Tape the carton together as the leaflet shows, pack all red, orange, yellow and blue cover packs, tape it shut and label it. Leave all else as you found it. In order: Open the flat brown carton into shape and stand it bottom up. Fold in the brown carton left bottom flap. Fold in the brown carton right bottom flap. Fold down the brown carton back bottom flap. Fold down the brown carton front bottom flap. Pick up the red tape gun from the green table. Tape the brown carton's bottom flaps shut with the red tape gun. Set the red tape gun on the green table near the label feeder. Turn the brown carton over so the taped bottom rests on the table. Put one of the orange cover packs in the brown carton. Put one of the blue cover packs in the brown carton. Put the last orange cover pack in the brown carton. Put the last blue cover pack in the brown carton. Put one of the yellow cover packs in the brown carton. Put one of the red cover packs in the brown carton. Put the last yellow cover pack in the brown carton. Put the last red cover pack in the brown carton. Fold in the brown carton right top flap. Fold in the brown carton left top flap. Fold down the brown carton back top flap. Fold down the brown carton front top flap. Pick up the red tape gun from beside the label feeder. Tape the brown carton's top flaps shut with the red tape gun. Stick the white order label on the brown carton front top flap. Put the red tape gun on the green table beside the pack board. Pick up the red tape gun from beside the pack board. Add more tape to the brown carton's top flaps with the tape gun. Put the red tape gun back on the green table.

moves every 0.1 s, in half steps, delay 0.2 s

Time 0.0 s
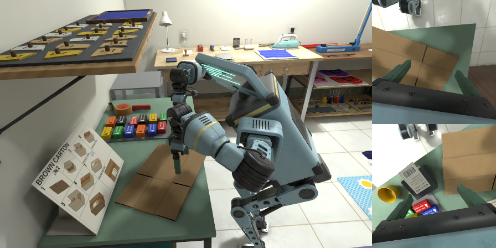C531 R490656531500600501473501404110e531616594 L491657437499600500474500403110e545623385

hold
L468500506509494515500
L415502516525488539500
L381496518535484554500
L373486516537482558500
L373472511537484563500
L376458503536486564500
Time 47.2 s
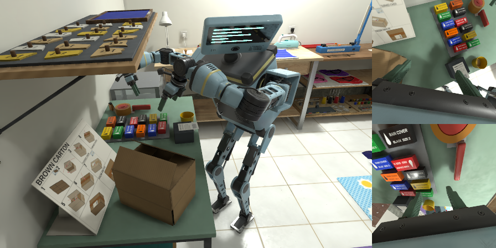C531 R416665626535593487493517598060e466614668 L475624502459588523550500587110e557601447

R472528560520502505500
R490510520507500504500
hold
R499500497
hold
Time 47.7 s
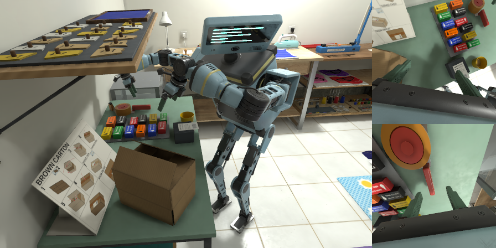C531 R409672642531595502494500600060e464615667 L475624502459588523550500587110e557601447

R498500499
R499524494500502500500
R502566485500506500500
R503596480500508500500
R503600480500508500500
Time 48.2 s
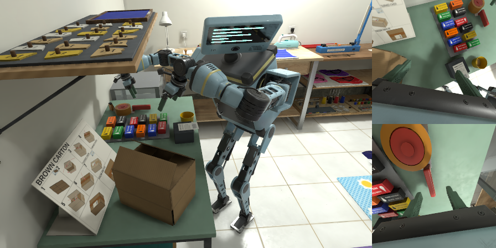C531 R409679641531595501496500600060e464617666 L475624502459588523550500587110e557601447

R501592484
R500576493
R501552498
R500522500
hold
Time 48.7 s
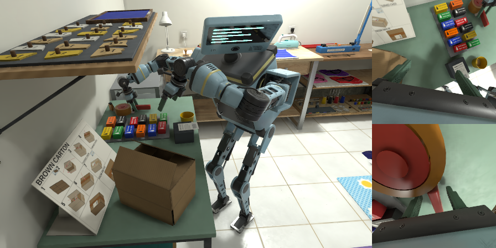C531 R409701638531595500499500600060e461623663 L475624502459588523550500587110e557601447

hold
R500498500500502500460
R500498500500502500460
R500500500500500500460
R500500500500500500460
R500500500500500500471
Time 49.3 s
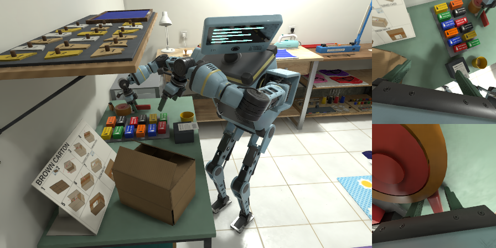C531 R409701638531595500500500600036e461624663 L475624502459588523550500587110e557601447

hold
hold
hold
R500454500
R502410497
R509396477496500502500
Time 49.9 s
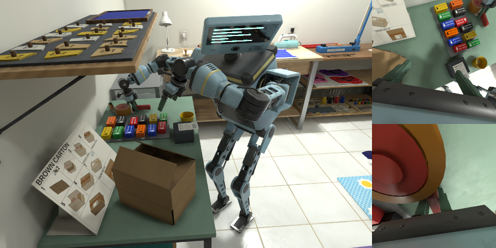C531 R409701638531595500500500600022e461623663 L475624502459588523550500587110e557601447

R524410454493500503500
R538428427489500503500
R548442407486500503500
R553450399486500503500
R553450399486500503500
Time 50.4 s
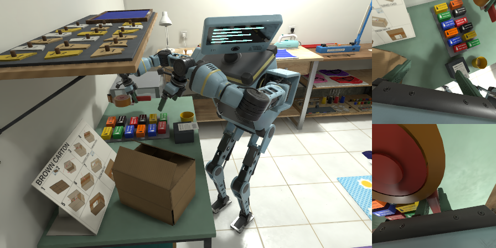C531 R416678626531595495500505600022e465615668 L475624502459588523550500587110e557601447

R552450396486500503500
R552450396488500504500
R552450396488500504500
R554450397486500503500
R554450397486500503500
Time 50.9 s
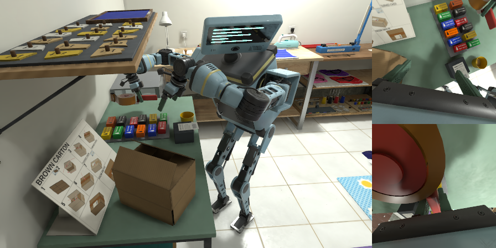C531 R430665599528595485500515599022e463616666 L475624502459588523550500587110e557601447

R553450399488500504500
R553450399488500504500e460530447
R554450397489500503500e456526438
R553450399489500503500
R554450397488500504500
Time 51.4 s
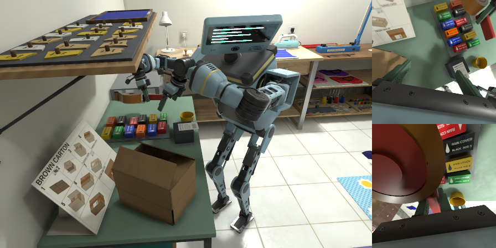C531 R445652572526593475499526597022e453624653 L475624502459588523550500587110e557600447

R554450397487500506500
R554450397487498506500
R554450397485500505500
R551452407485500505500
R531468442
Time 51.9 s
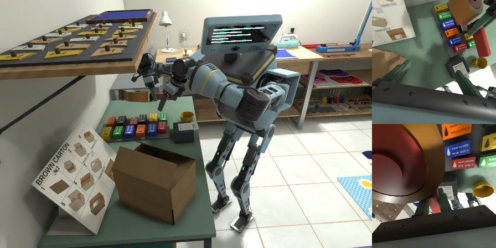C531 R459640544523591466498536593022e443628627 L475624502459588523550500587110e557601447

R511488479
hold
hold
R499498502498500503500
hold
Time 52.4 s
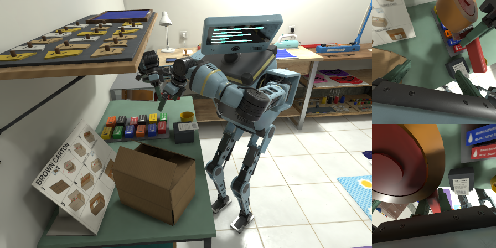C531 R465635534522589461498540591022e441628618 L475624502459588523550500587110e557601447

hold
B500502499
B501505497
R500496500 B502508495
B502511493
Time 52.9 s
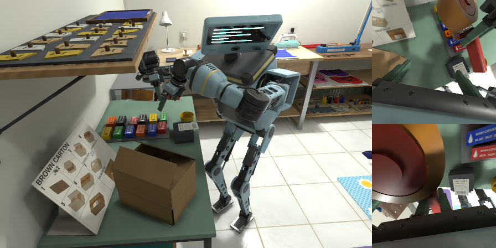C531 R465635534521589460498541591022e442628619 L475624502459588523550500587110e557601446

B502513492
B503515490
B504518489
B504520488
B505522486
